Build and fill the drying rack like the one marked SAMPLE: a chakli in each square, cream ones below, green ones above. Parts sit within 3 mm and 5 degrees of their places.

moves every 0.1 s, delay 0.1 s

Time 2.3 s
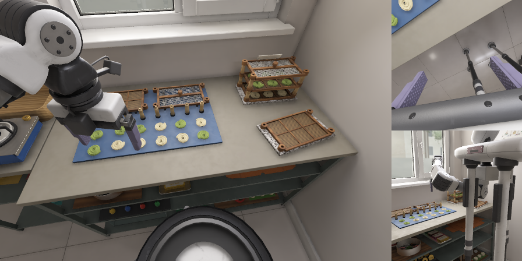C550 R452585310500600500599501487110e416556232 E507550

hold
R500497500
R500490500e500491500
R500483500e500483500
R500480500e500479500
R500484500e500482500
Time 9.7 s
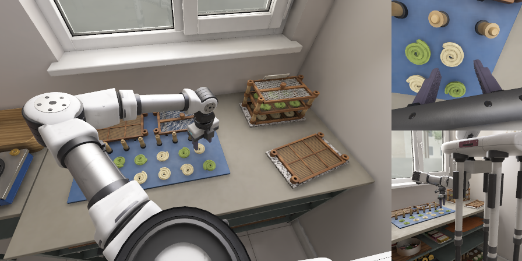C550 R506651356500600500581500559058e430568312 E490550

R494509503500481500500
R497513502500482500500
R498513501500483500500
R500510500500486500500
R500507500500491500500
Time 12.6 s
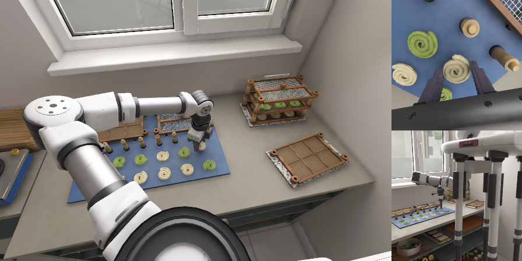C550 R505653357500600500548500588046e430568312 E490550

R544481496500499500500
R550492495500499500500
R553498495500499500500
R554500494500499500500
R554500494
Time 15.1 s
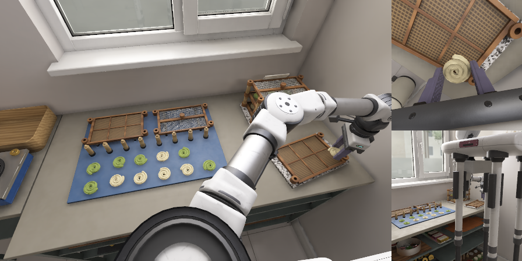C550 R636648342500600500540501591046e548579325 E490550

hold
hold
R499507502
R498515504
R498520504
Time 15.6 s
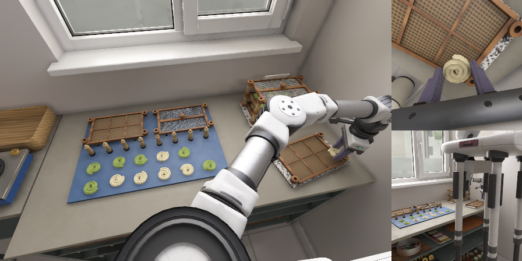C550 R637651343500600500541500591046e548580324 E490550

R499520502
R500516500
R500511500
R500505500
R500502500
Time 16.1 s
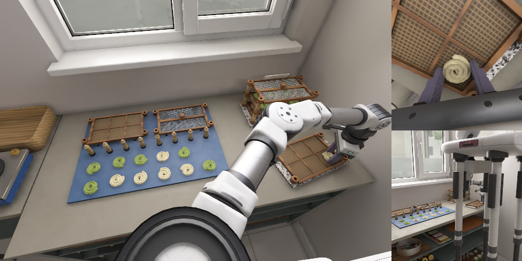C550 R636659344500600500541500591046e549585324 E490550

hold
hold
hold
R500500500500500500505
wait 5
R499491500
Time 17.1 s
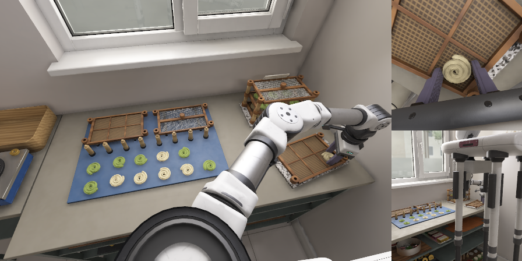C550 R636659344500600500541500591051e549585324 E490550

R498482500
R490481500
R479487498
R465491497
R454493495500500500507
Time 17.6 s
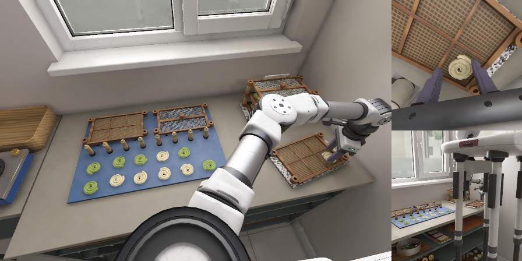C550 R632653344500600500541500591051e543580328 E490550

R447496494
R446498494
R446499494
R446499495
R445499495
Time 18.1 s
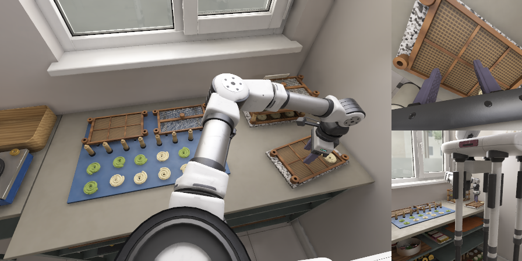C550 R605650341501600501541499591058e515574339 E490550

R445499495
R445499494
R446500494
R446501494
R446502495
